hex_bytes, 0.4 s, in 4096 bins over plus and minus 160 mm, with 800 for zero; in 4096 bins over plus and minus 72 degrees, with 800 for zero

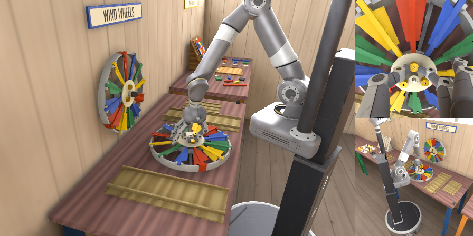R 89 638 1034, -2 100 0, -99 -2 -15, 17, tips 0 -21 175, 30 99 175, 0 19 177, -30 99 175. Base. Camera 1520, 1 46 89, 100 -2 0

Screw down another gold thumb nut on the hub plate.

8008008008047FA976FFF800800800800800800800800800800800800800800800
